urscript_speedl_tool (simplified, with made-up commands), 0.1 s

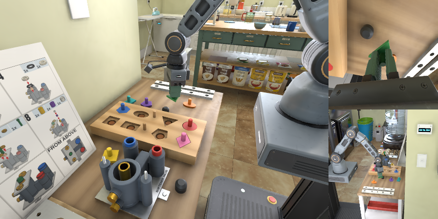R 46 309 603, 0 100 1, -14 -1 99, 13. Base. Camera 380, 1 54 84, 100 -2 0

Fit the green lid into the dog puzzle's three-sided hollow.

speedl(in_tool([0.043, -0.175, -0.039, 0.02, 0.01, 0.67]), a=5)
rq_move(255)
set_base([0.000, 0.000, 0.00])
